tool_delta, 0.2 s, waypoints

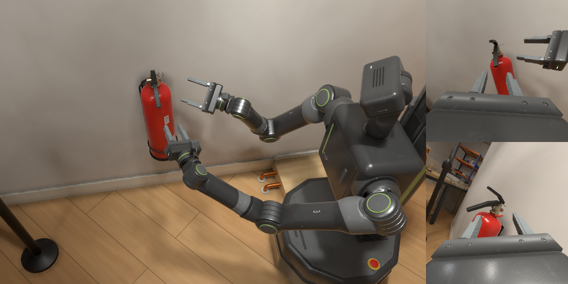R -81 929 1039, -95 -21 24, 32 -58 75, 70. L -124 956 867, -40 -7 91, 86 33 40, 42. Camera 1697, 1 76 65, 100 -1 0

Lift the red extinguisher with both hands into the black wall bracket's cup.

R499499500500500500500 L501500501500500500500
